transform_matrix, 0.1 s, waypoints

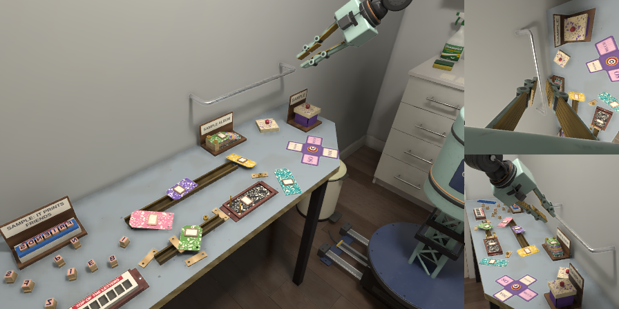R 269 -627 332, 26 -67 -69, 28 74 -61, 25. Camera 1249 4 726, -56 -58 -59, -72 69 1
matrix: -0.922 0.285 0.262 0.269 0.038 0.740 -0.672 -0.627 -0.385 -0.609 -0.693 0.332; gripper: 0.025

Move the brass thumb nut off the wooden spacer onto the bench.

matrix: -0.956 0.051 0.289 0.296 -0.150 0.760 -0.633 -0.621 -0.252 -0.648 -0.719 0.310
